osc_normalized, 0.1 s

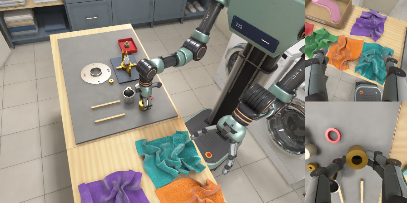R 550 -188 54, 1 0 -100, 29 96 0, 41, tips 0 -29 145, 12 29 146, -12 29 146. L 603 240 269, 58 0 -82, 0 -100 0, 126, tips 0 75 145, 12 -74 147, -12 -74 147. Base. Camera 994 346 933, -43 -46 -78, -78 62 7

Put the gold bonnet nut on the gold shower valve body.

[0.000, 0.000, 0.000, 0.000, 0.000, 0.000, 0.58, 0.000, 0.000, 0.000, 0.000, 0.000, 0.000, 0.000, 0.000, 0.000, 0.000, 0.000, 0.000, 0.000, 0.000, 0.000, -1.00, 0.000, 0.000, 0.000, 0.000, 0.000, 0.000, 0.000, 0.000, 0.000, 0.000, 0.000, 0.000]
